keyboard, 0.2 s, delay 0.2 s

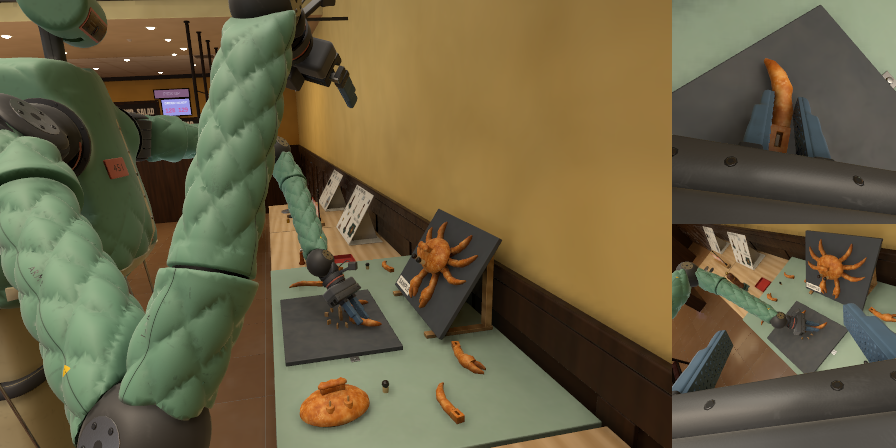R -24 -51 744, 26 45 85, 84 32 -43, 110. L 42 569 1124, 55 71 -44, -63 0 -78, 21. Camera 1469, -1 24 97, 100 6 0

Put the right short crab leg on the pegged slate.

L> f2 x2
